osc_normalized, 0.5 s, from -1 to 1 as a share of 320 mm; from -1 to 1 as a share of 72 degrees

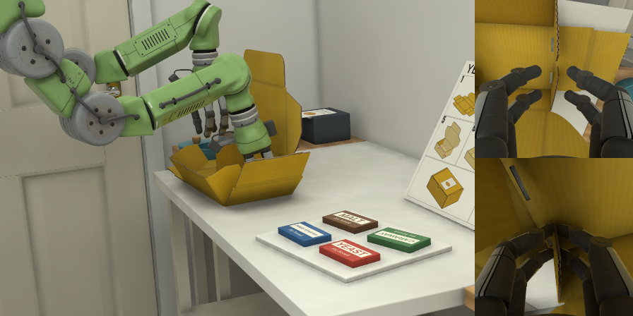R 572 -81 23, 27 2 -96, 20 98 8, 0, tips 18 -6 146, 18 8 146, -18 8 146, -18 -6 146. L 518 134 118, 0 0 -100, -9 100 0, 31, tips 19 23 146, 18 -24 146, -18 -24 146, -18 23 146. Base. Camera 10 -1593 467, 30 92 -23, 94 -33 -7

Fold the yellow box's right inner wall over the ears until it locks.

[0.000, 0.000, 0.000, 0.000, 0.000, 0.000, 1.00, 0.000, 0.000, 0.000, 0.000, 0.000, 0.000, 0.000, 0.000, 0.000, 0.000, 0.000, 0.000, -0.011, -0.004, -0.168, -0.001, 0.000, -0.014, 0.64, 0.000, -0.014, 0.003, 0.000, 0.020, 0.002, 0.000, 0.017, 0.002, 0.000, -0.015, 0.003, 0.000, 0.000, 0.000]
